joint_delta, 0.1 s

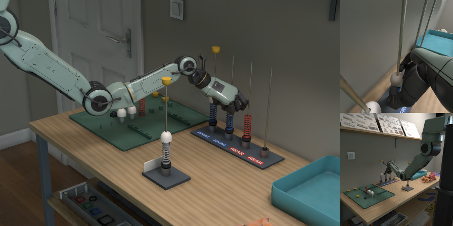R joints 8 40 70 -16 -65 67, 877 -130 142, 47 24 -85, 46 -89 0, 29, tips 22 23 129, 22 90 130, 8 52 89, -13 48 79. Torso joints 644. Base. Camera -289 -1628 947, 47 79 -40, 86 -51 1

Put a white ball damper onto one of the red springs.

R501489521502491496501t500500500i500501500m500500500r500500500 B500500500
